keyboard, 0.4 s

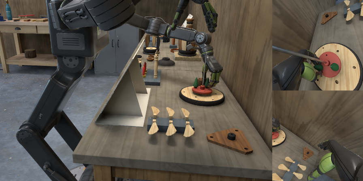R 179 89 788, 0 100 0, 99 0 -12, 96, tips 15 -12 123, 21 106 124, 4 106 125, -13 107 122, -28 104 102. L 358 397 1124, -7 99 10, -50 -12 86, 19, tips 15 -27 125, 24 -62 126, 6 -61 126, -10 -41 61, -22 -40 55. Base. Camera 464, 0 36 93, 100 -1 0

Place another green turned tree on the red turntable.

L> a5 w8 q16 x15
